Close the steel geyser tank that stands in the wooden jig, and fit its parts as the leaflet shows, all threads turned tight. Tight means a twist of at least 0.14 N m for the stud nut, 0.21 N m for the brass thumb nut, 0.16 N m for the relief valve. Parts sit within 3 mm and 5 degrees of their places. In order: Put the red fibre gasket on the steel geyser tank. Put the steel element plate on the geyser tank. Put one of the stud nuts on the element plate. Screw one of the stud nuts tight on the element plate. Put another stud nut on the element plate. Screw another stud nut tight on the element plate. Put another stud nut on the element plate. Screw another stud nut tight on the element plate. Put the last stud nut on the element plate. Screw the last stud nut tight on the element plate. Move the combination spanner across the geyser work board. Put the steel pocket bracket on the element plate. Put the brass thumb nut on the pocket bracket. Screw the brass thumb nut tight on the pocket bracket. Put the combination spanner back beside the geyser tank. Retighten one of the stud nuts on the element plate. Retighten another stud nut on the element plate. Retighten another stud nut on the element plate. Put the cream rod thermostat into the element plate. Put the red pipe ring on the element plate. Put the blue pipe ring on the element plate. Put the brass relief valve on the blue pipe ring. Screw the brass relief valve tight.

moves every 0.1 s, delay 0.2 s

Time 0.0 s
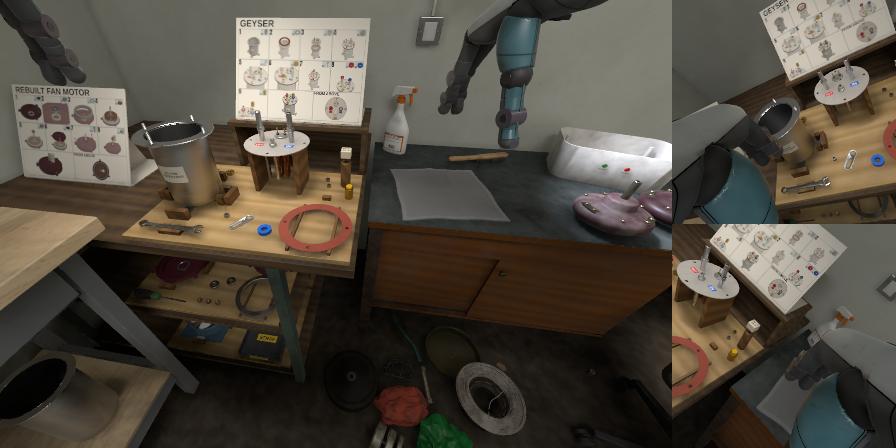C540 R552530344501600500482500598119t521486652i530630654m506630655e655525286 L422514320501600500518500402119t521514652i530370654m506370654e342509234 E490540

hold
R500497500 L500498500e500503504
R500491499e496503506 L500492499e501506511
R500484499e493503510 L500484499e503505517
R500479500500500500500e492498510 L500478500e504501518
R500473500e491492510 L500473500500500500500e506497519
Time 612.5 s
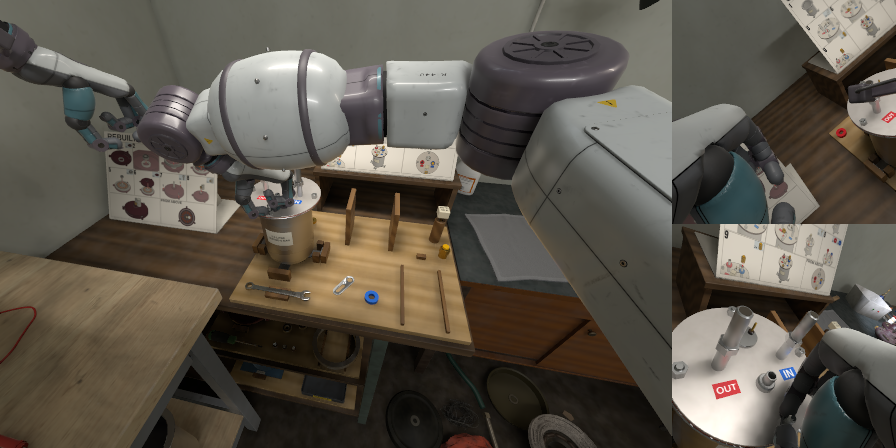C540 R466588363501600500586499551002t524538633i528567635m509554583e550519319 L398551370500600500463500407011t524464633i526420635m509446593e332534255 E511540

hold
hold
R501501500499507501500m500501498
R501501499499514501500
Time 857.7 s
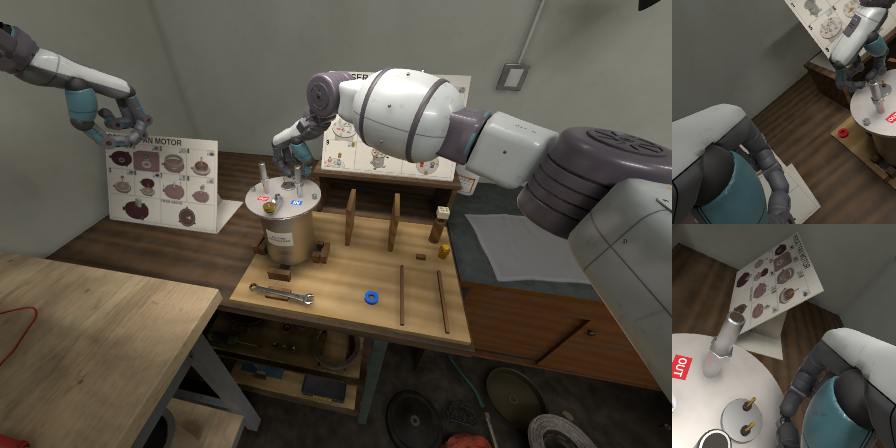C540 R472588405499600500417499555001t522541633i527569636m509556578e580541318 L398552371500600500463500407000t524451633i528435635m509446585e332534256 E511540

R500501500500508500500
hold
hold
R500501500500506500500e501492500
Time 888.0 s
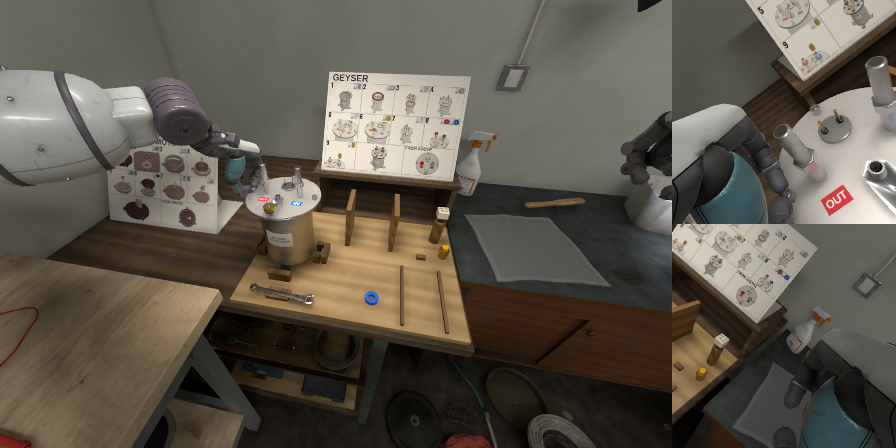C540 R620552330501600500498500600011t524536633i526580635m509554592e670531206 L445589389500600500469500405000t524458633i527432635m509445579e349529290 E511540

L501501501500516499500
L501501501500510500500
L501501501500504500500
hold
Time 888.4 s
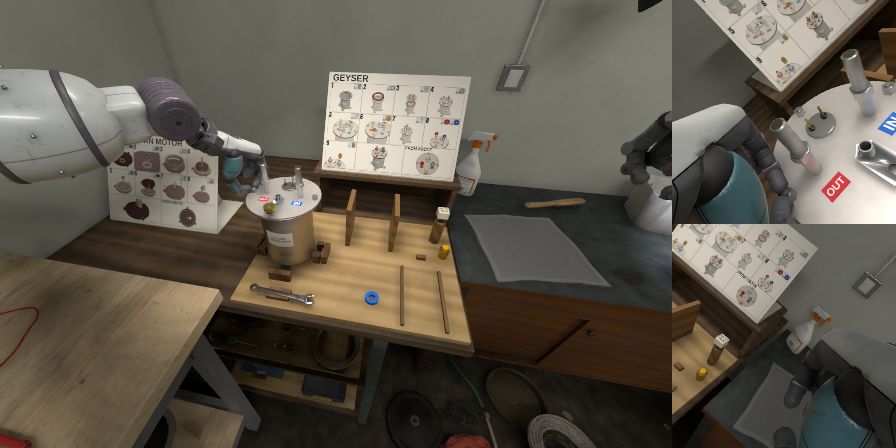C540 R620552330501600500498500600011t524536633i526580635m509554592e670531206 L446589390500600500449500414000t525458634i527432635m509445579e349530290 E511540

L501501500
L501501500500501500500
L502501500500506500500
L502501500500510500500
L502501500500508500500
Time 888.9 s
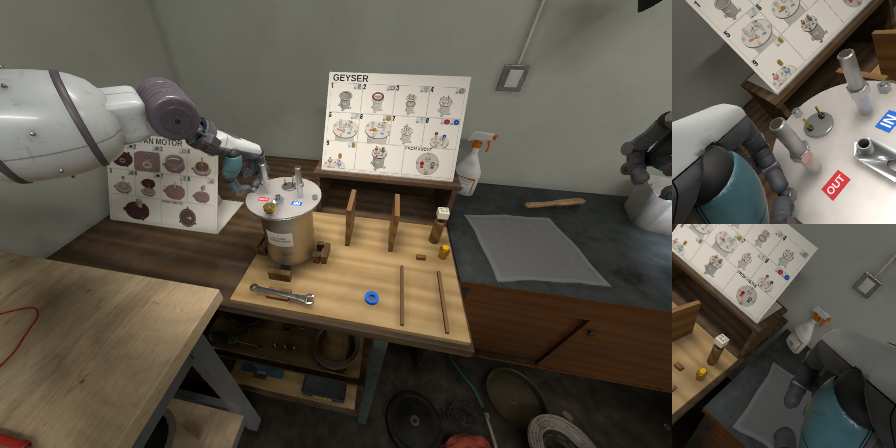C540 R620552330501600500498500600011t524536633i526580635m509554592e670531206 L446589390500600500447500415000t525458634i527432635m509445579e349530290 E511540

hold
hold
L501500500
hold
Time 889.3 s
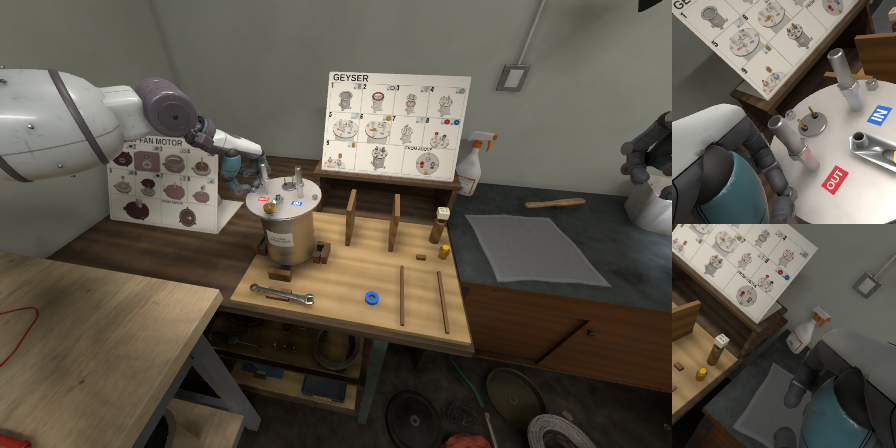C540 R620552330501600500498500600011t524536633i526580635m509554592e670531206 L446589390500600500440500420000t525458634i527432636m509445579e349531290 E511540

hold
hold
L500500500
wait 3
Lt500485492m500499499
L501500500t500493496i501507496
L502501499t500501500i500501500m500501500
Li500499500m500501501
hold
Lt501501500i500499500
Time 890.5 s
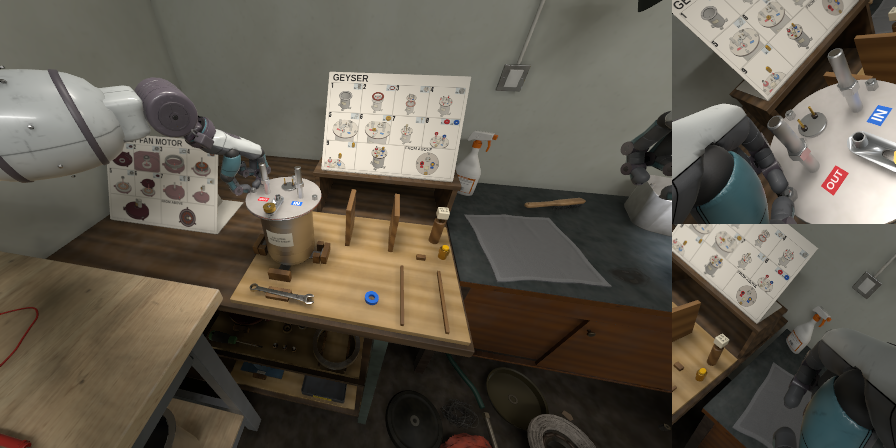C540 R620552330501600500498500600011t524536633i526580635m509554592e670531206 L446589390500600500440500420000t525459634i527431636m509445579e349531290 E511540

Lt501502500i500498500
Lt501506500i499494499m500500501
Lt500509501i499488499m500501507
Lt499507500i499491500m500500507
Lt499501499m500500508
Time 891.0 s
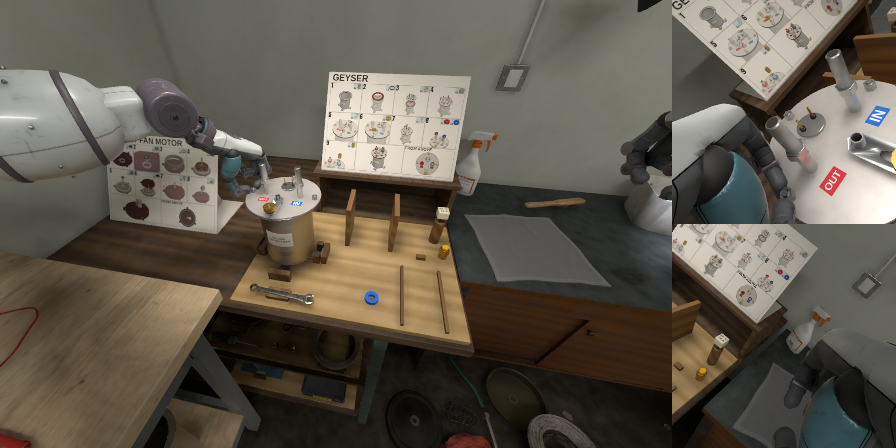C540 R620552330501600500498500600011t524536633i526580635m509554592e670531206 L446589390500600500440500420007t526463634i527426635m509445580e349531290 E511540

Lt499497499m500500507
hold
Lt500498500i500501500
Lm500500501
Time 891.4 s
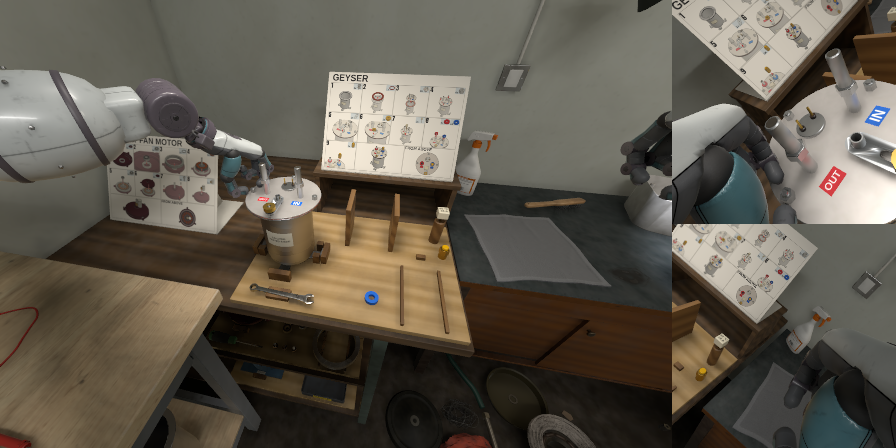C540 R620552330501600500498500600011t524536633i526580635m509554592e670531206 L446589390500600500440500420013t524466633i526419635m509446590e349531290 E511540

Lt500499500
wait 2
L500498500500493500500t500499500i500501500
L500497499500486500500i500502499
L500498498500483500500t500497498i500504498m500500498
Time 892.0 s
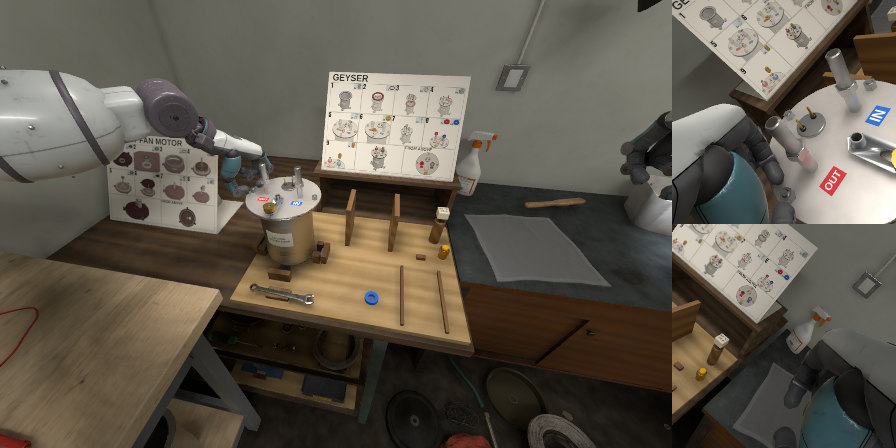C540 R620552330501600500498500600011t524536633i526580635m509554592e670531206 L446589390500600500443500418010t524464633i526420635m509446592e349531290 E511540

L501500498500483500500t500501500i500501500m500500501
L501500499500483501500t500498500i500502500m500499500
L501500499500483501500t500500501i500498501m500500501
L500500500500483500500e504493504
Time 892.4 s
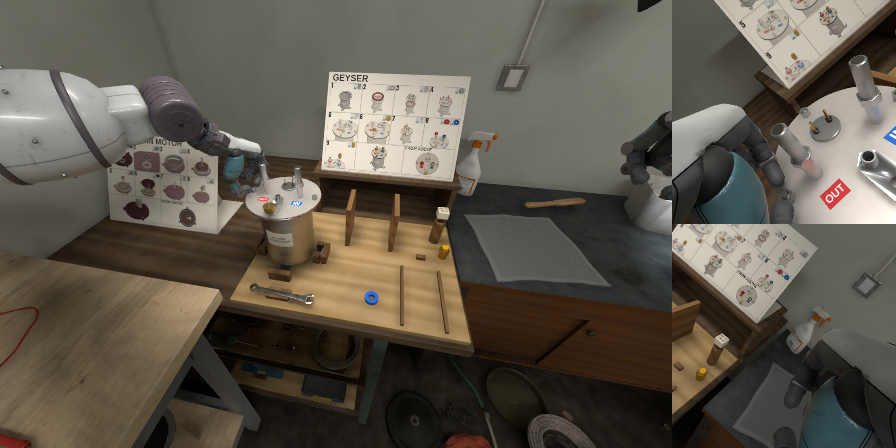C540 R620552330501600500498500600011t524536633i526580635m509554592e670531206 L446589389500600499465499406008t524463633i526423635m509446592e349530290 E511540

L501500499500483500500
L501500499500483500500
L501501499500485501500
L500501500500490501500
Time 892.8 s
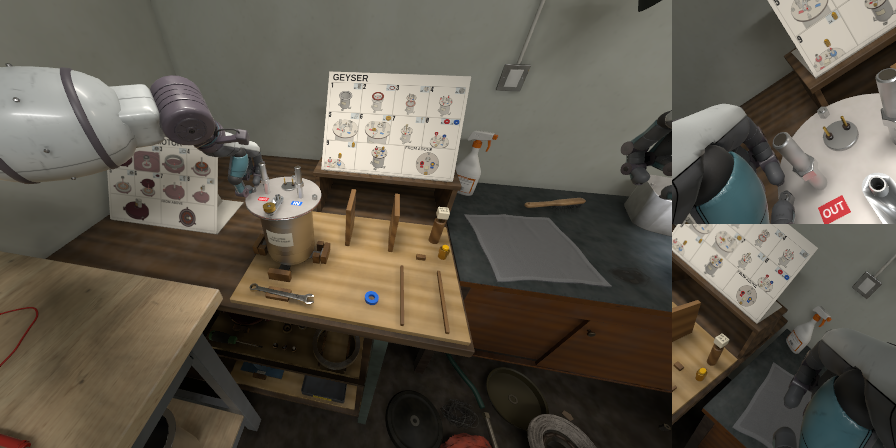C540 R620552330501600500498500600011t524536633i526580635m509554592e670531206 L446589389501600499490499401008t524462633i526421635m509446593e351528293 E511540

hold
L500500500
hold
Lt500498500i500502500
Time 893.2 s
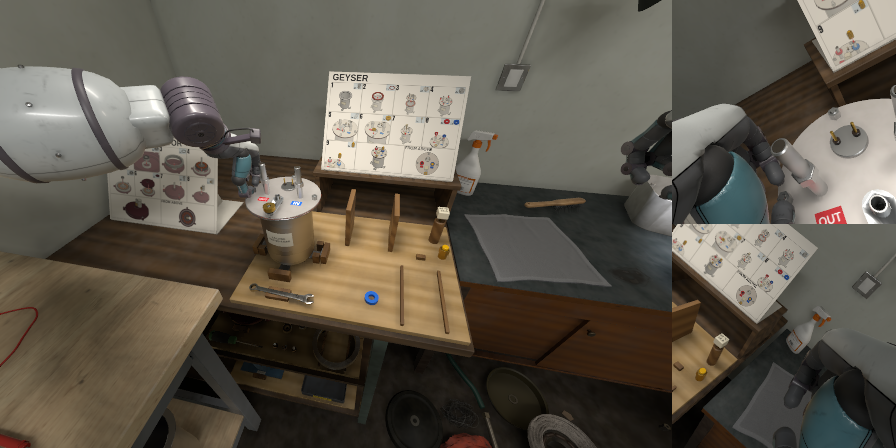C540 R620552330501600500498500600011t524536633i526580635m509554592e670531206 L446589389500600499499499400008t524462633i526421635m509446593e352528294 E511540

L500501500501501500500t500495500i500505500
hold
L500501500t500501500i501505500
Li501505500
Li501505500
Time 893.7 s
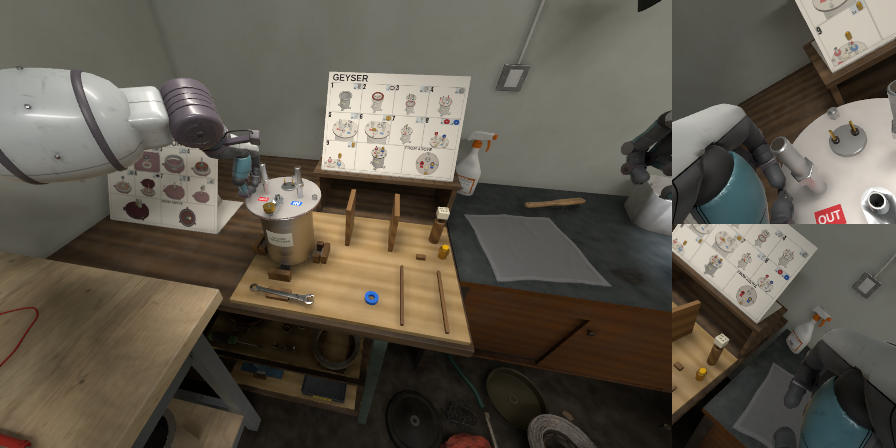C540 R620552330501600500498500600011t524536633i526580635m509554592e670531206 L446589389500600500498500400003t524460634i527426635m509446593e352528294 E511540

Li500505500
Li500505500
Lt500496499i500502499
Lt501489496i501506495m500500497
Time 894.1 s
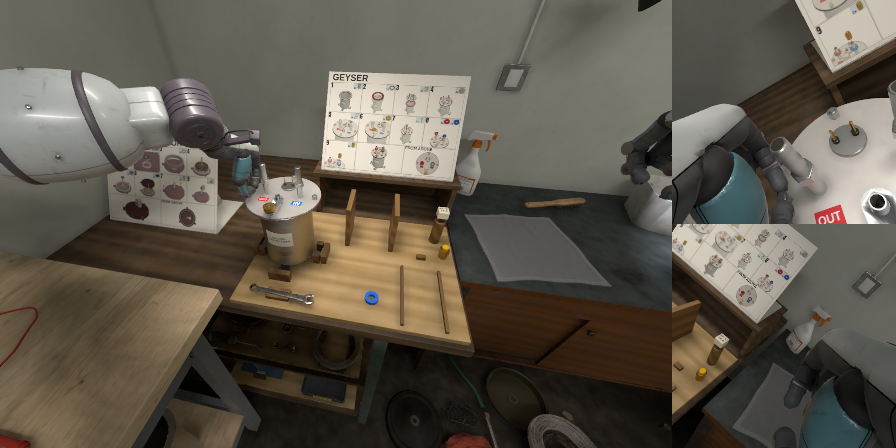C540 R620552330501600500498500600011t524536633i526580635m509554592e670531206 L446589389500600500498500400002t524462633i527432636m509446593e352528294 E511540

Lt502484493i503512492m500501496
Lm500500496
Lt501489495i501510494m500500496
Lt501487494i499512492m500500496
Lt501488495i499511493m500500496
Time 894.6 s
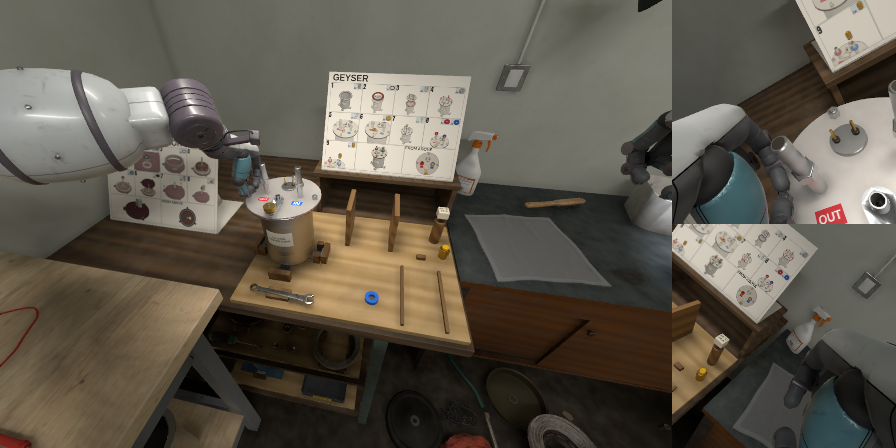C540 R620552330501600500498500600011t524536633i526580635m509554592e670531206 L446589389500600500498500400000t525459633i531432635m509446588e352528294 E511540

L500501500500501500500t503486494i502513492m500500496
L500501501500508500500t503485493i503514491m500500496
L501501501500515500500m500500496
L501501501500518500500m500499497
